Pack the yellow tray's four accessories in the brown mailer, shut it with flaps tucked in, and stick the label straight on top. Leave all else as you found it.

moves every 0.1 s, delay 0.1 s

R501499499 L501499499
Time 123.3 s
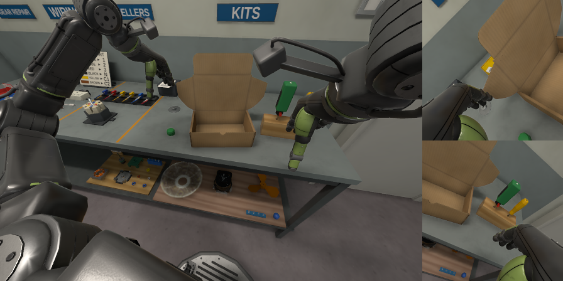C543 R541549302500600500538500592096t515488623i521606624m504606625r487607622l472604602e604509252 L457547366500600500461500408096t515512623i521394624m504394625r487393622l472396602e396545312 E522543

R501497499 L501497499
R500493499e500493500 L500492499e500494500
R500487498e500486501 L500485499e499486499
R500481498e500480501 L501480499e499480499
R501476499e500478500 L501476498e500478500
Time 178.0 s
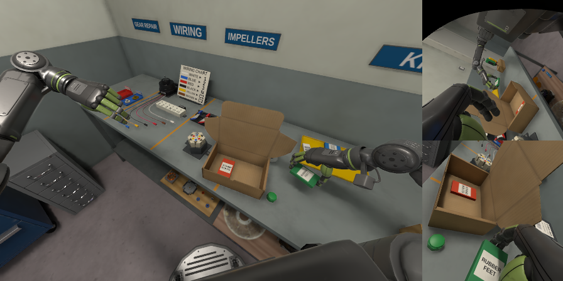C546 R579608315501600500436500576078t515500625i524593626m506593626r490543556l478542551e628551229 L427566340549585519422533553032t515476625i524430625m507430625r490460566l478461560e387556278 E488546

R446497505499485501500e504500548
R448497513500485501500e501500559
R450498520500484500500
R452499524500484500500
R455501526500485501500
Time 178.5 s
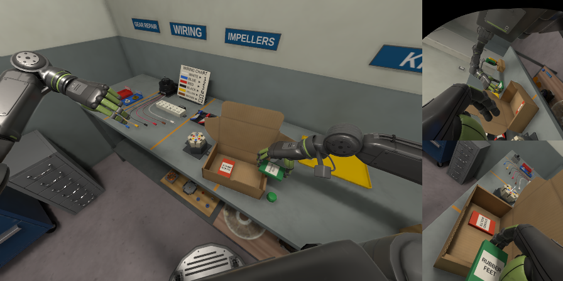C546 R548607323500600499415501552078t514500625i524593626m506593626r490543556l478542551e627552264 L427566340549585519422533553032t515476625i524430625m507430625r490460566l478461560e387556278 E488546

R462515522501488501500
R472530516501491500500
R485541507
R496545501
R501538498501500501500e495506508
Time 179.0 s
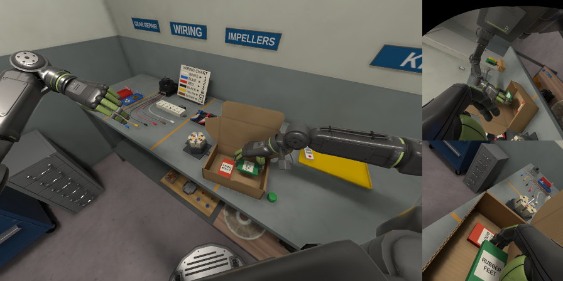C546 R536624330500600499408500540078t514500625i524593626m506593626r490543556l478542551e620556283 L427566340549585519422533553032t515476625i524430625m507430625r490460566l478461560e387556278 E488546

R502527498e496503506
R501517500e497505504
R500512499
R500506499
Rt501510501
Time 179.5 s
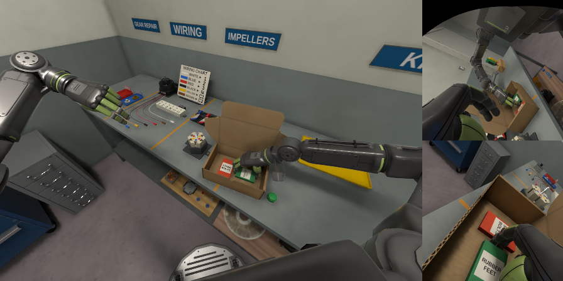C546 R536634330499600500408499540078t514500625i524593626m506593626r490543556l478542551e619558285 L427566340549585519422533553032t515476625i524430625m507430625r490460566l478461560e387556278 E488546

hold
hold
Rt501511501i500495501m499492500
hold
R501499499
hold
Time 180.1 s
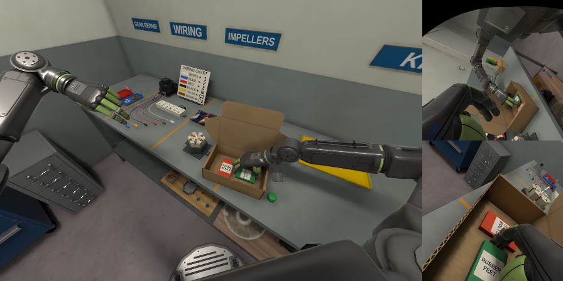C546 R536634330499600500408499540078t515500625i524593626m506593626r490543556l478542551e619558285 L427566340549585519422533553032t515476625i524430625m507430625r490460566l478461560e387556278 E488546

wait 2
Rt500506501i500498500m500497500
R500500499t501500500i500500501m500499500
Rt500498500i500502500m500502500
R500498499t500496500i500504500m500504500
R499488499t500493499i500508499m500510500r500499502l500499501
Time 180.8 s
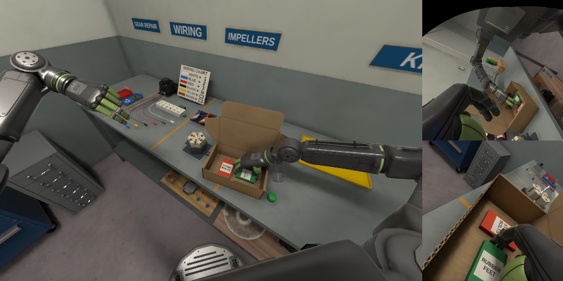C546 R536634330499600500408499540081t515498625i524594627m506594626r490543556l478542551e619558285 L427566340549585519422533553032t515476625i524430625m507430625r490460566l478461560e387556278 E488546

R499475499t500493499m500510500r500497503l500500503
R500461499t500496499i500505499m500506499r500499505l500499503
R502452499r500499503l501498506
R509450494501499499500r500501505
R518456488t500499500r500499505l500500503
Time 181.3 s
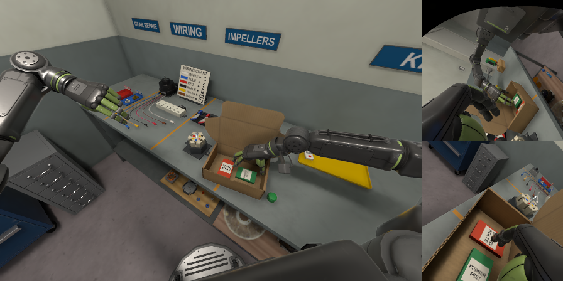C546 R537616330499600501408499540096t515491624i524603625m506604625r490541561l478540556e622553279 L427566340549585519422533553032t515476625i524430625m507430625r490460566l478461560e387556278 E488546

R531473480502498499500r500499505l500500502
R542490474503497499500
R547498471503496499500
R547499472503496499500l501500501e509502439 Le501499501
R549500478504497498500
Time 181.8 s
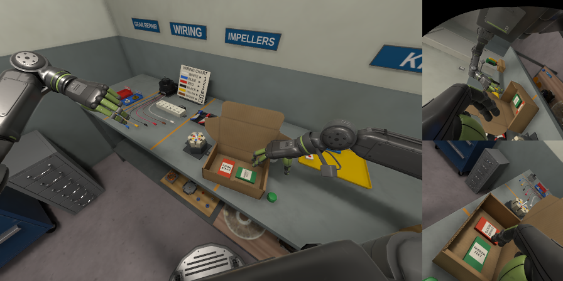C546 R557607318501600506406499535096t515490624i524603625m506604625r490540566l478539559e630552250 L427566340549585519422533553032t515476625i524430625m507430625r490460566l478461560e386556278 E488546

R550500485504497498500
R551502497503497499500
R550503511502497499500
R546504524502498498500e500504510
R541504534e502503522
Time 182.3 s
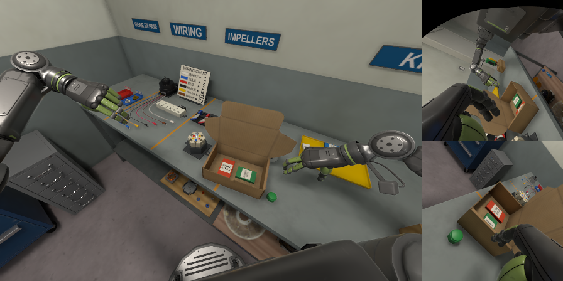C546 R584608317503599512405499530096t515490624i524603625m506604625r490540566l479539559e629553237 L427566341549585519422533553032t515476625i524430625m507430625r490460566l478461560e387556279 E488546

R537503539501499499500e501501532
R534503541501498499500e500500537
R533503542
R533504541502499499500
R533503541
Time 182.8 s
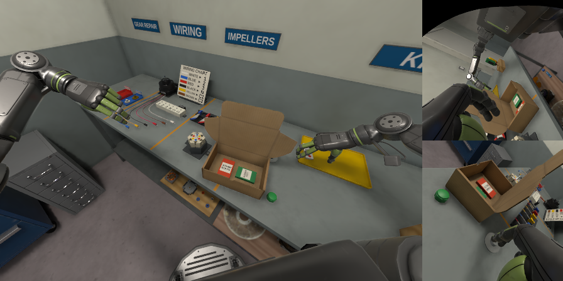C546 R604610339503599514404499528096t515490624i524603625m506604625r490540566l479539559e629552257 L427566340549585519422533553032t515476625i524430625m507430625r490460566l478461560e386556278 E488546

R533504541502500498500
R530511538
R526518531501500499500
R516520518
R507519506501500499500
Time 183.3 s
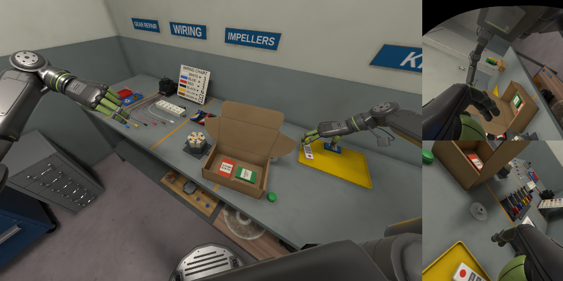C546 R619616358503599516404499527096t515490624i524603625m506604625r490540566l479539559e623552277 L427566340549585519422533553032t515476625i524430625m507430625r490460566l478461560e386556278 E488546

R502511499
R500502498
hold
hold
hold
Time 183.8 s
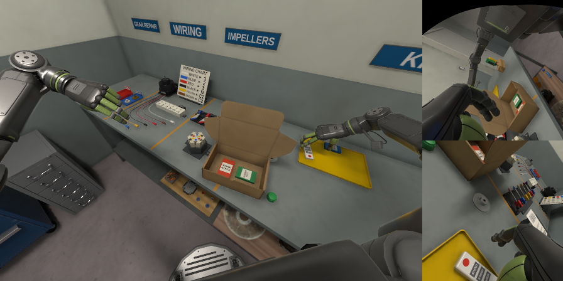C546 R621621360504599517404499527096t515490624i524603625m506604625r490540566l479539559e621554280 L427566340549585519422533553032t515476625i524430625m507430625r490460566l478461560e386556278 E488546

hold
R499501499t500514501i500489500m501488500
R499503499
R500505500t500512500i500490499m500488500
R500505500t500508499i500490499m500488500
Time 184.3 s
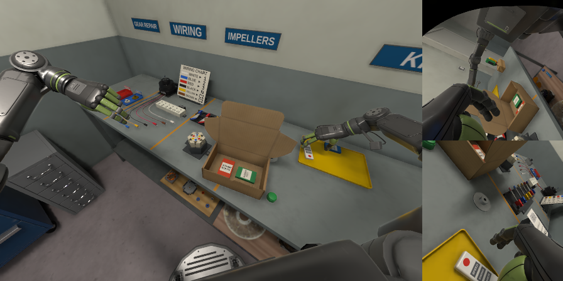C546 R621623360504599517404500527076t515502625i524592626m507593625r490540566l479539559e621555281 L427566340549585519422533553032t515476625i524430625m507430625r490460566l478461560e386556278 E488546

R500504500t500511499i500488500m500488500
R499504500t500512500i500487500m500488500
R499505500t500505500i500498500m500499500
R500505499t500508500i500497500m500498500r500500498l500500498
R500505499t500499500i500499500r500501500l500499500
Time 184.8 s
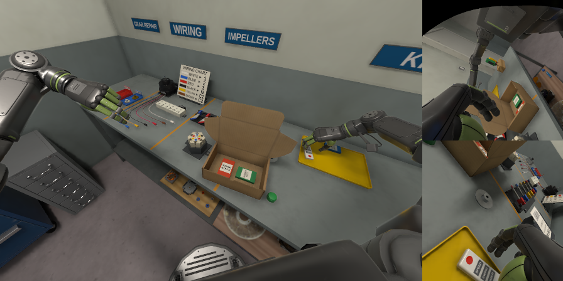C546 R621626360504599517404500527051t515515624i524580625m506580625r490540566l479539559e620556283 L427566340549585519422533553032t515476625i524430625m507430625r490460566l478461560e386556278 E488546

R499506500t500504500i500496500m500495500r500500499
R499506500t499500500m500497500r500500501l500500501
R500505499t500505500
R500504499t499500500
R499503499t500499500
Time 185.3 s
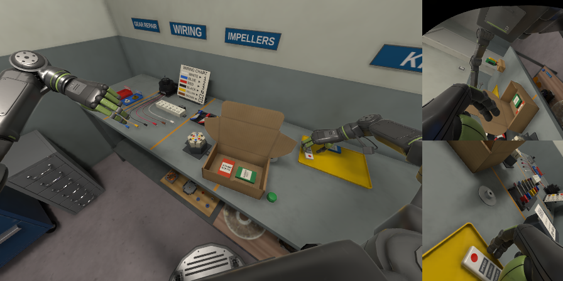C546 R621630361504599517404500527043t515519624i524577625m506577625r490540566l479539559e619558284 L427566340549585519422533553032t515476625i524430625m507430625r490460566l478461560e386556278 E488546

R499502499t500498500
R500502499
R499502499
R499502498
R501500498
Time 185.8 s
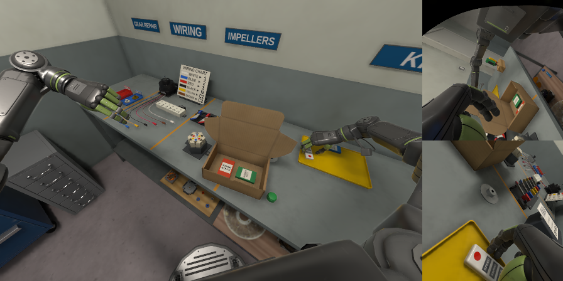C546 R621632361504599517404500527045t515517624i524577625m506577625r490540566l479539559e618559285 L427566340549585519422533553032t515476625i524430625m507430625r490460566l478461560e386556278 E488546

R504499497
R505499497
R505499498
R500499499
R496499500
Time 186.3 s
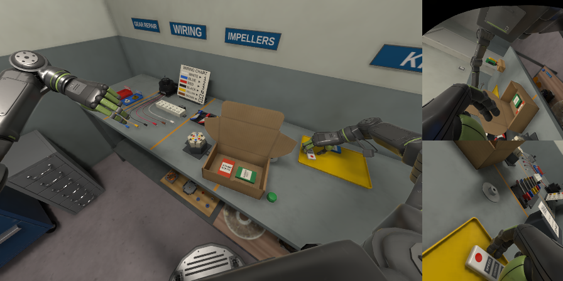C546 R623633360504599517404499527045t515517624i524576625m506577625r490540566l479539559e618559285 L427566340549585519422533553032t515476625i524430625m507430625r490460566l478461560e386556278 E488546

R496500499
R498500499
R499500499
hold
hold
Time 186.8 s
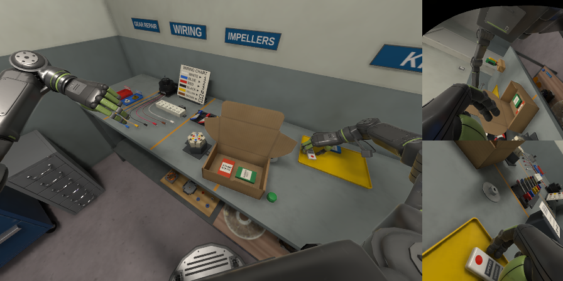C546 R622634360504599517404500527045t515517624i524576625m506577625r490540566l479539559e618559285 L427566340549585519422533553032t515476625i524430625m507430625r490460566l478461560e386556278 E488546

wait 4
R499498498
hold
hold
hold
Rt500505500i500495500m500495500
R499499499
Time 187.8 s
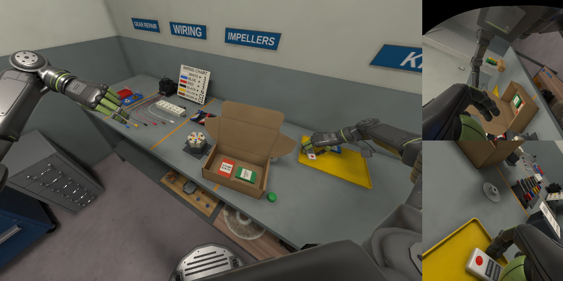C546 R622634360504599517404500527044t515517624i524576625m506577625r490540566l479539559e618559285 L427566340549585519422533553032t515476625i524430625m507430625r490460566l478461560e386556278 E488546

Rt500505500m500495500
Rt500504500i500496500m500495500
Rt500504500i500496500m500495500
Rt500499500i500496500m499500500
Rt500501500i500501500m500499500
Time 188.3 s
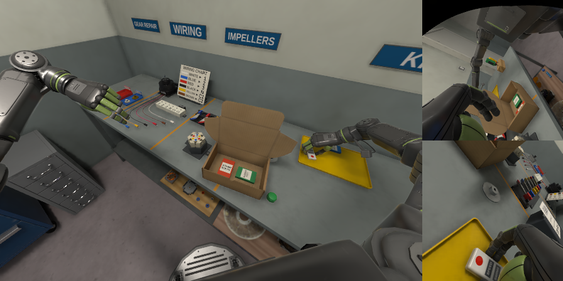C546 R622634360504599517404500527033t515522625i524570625m506570626r490540566l479539559e618559285 L427566340549585519422533553032t515476625i524430625m507430625r490460566l478461560e386556278 E488546

Rt500507499i500499500m500497499r500500499
Rt501513497i499496499m500494498r500500497l500500497
R500498499t501516496i499493498m500492497l501500497
R499492499r500500497
R499485499t501514497i499492499m500492498r500500497l501501498
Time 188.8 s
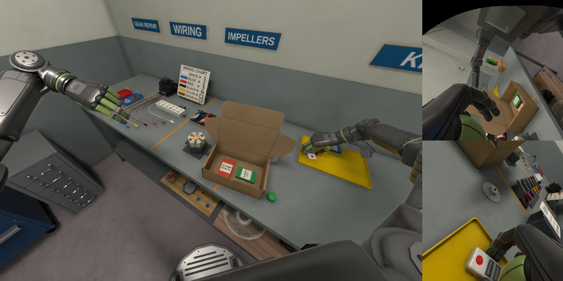C546 R622634360504599516404500527030t515524624i523569625m506570625r490540563l479539557e618559285 L427566340549585519422533553032t515476625i524430625m507430625r490460566l478461560e386556278 E488546

R499479499l501501498
R499477498r500500497l500500498
R499479499r500500497l500500498
R499484499
R500491499r500501497l500501498
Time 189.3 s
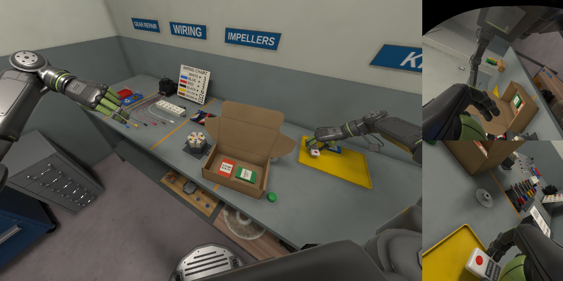C546 R622624360504598517404500527030t515524624i523569626m506569626r490540560l479540554e620556282 L427566340549585519422533553032t515476625i524430625m507430625r490460566l478461560e386556278 E488546

hold
hold
Rr499501499l500501499
R498497498
R497488497
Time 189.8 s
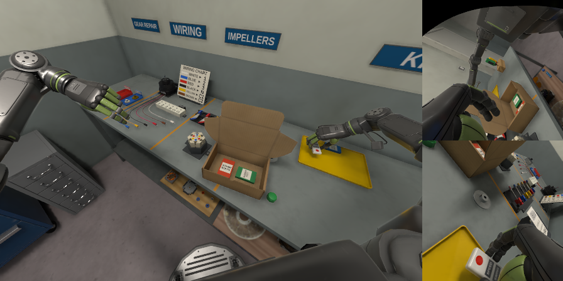C546 R622622360504599517404500527030t515524624i523569626m506569626r490541557l478541552e620555281 L427566340549585519422533553032t515476625i524430625m507430625r490460566l478461560e386556278 E488546

R495479494i500493498r500501499l500500499
R485477482500501500500
R475481469
R469486461500501500500
R467490459500501500500
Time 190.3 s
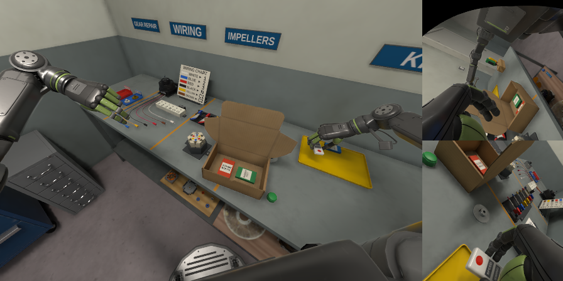C546 R613613349505598517404500528030t515524624i524569625m507569626r490542556l478541551e627552264 L427566340549585519422533553032t515476625i524430625m507430625r490460566l478461560e386556278 E488546

R465492458
R465493458500501501500
R465493458
R465492458
R463492459500500500500
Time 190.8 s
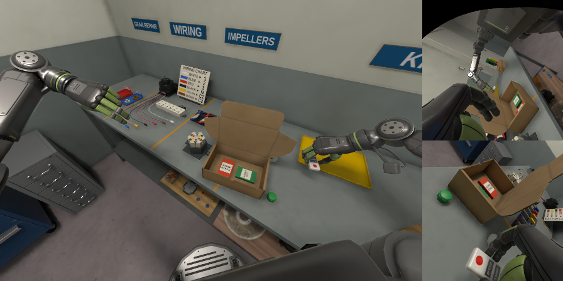C546 R597610329505598517405500530030t515524624i524569625m507569626r490542556l478541551e630550246 L427566340549585519422533553032t515476625i524430625m507430625r490460566l478461560e386556278 E488546

R462493462500501500500
R457493468
R453494476500501501500
R449495489500502501500e501500512
R448496500e502504531
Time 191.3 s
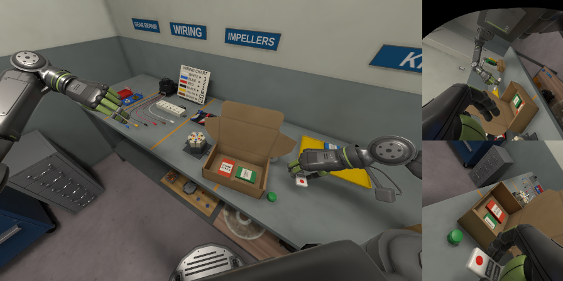C546 R571607313506598517405500532030t515524624i524569625m507569626r490542556l478541551e629547236 L427566341549585519422533553032t515476625i524430625m507430625r490460566l478461560e387556279 E488546

R448497510500502500500
R450498517
R451499521500502501500
R452499522500503501500
R452499522500503500500
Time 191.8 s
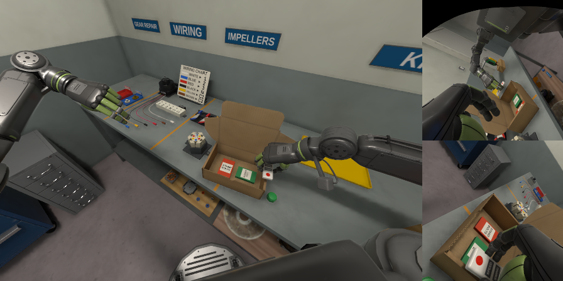C546 R544607322506599516406500535030t515524624i524569625m507569626r490542556l478541551e627552266 L427566340549585519422533553032t515476625i524430625m507430625r490460566l478461560e387556278 E488546

R452498522
R452498522500502500500e471508558
R453501521501503500500e467506553
R457511519
R464523515500501501500
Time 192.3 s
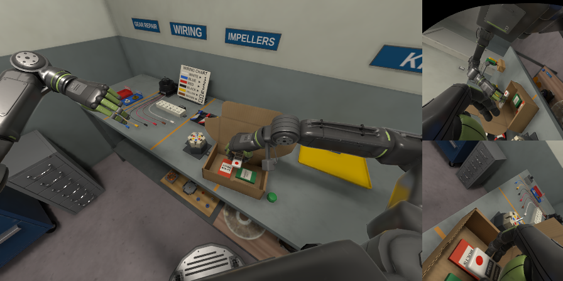C546 R521608333507598516408500539030t515524624i524569625m507569626r490542556l478541551e615556291 L427567340549585519422533553032t515476625i524430625m507430625r490460566l478461560e387556278 E488546

R480535508500501501500
R494541501
R501536498
R502526498
R502518499
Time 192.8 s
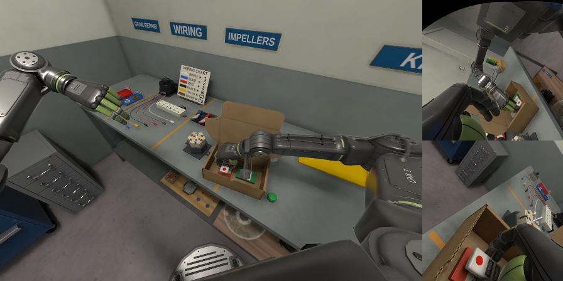C546 R514627336507599516408500540030t515524624i524569625m507569626r490542556l478541551e605566300 L427566340549585519422533553032t515476625i524430625m507430625r490460566l478461560e386556277 E488546

R501512499
R500506499
hold
hold
hold
hold
